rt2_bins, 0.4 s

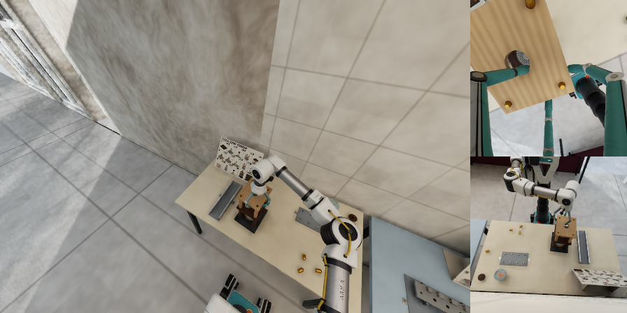R 501 159 320, 0 0 -100, -84 -54 0, 75, tips 0 -44 199, 38 22 199, -38 22 199. Base. Camera 61 38 1147, 60 35 -71, 50 -87 0

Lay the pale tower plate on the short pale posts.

0 128 127 125 128 128 128 168 128 128 128 128 128 128 128 128 128 128 128 128
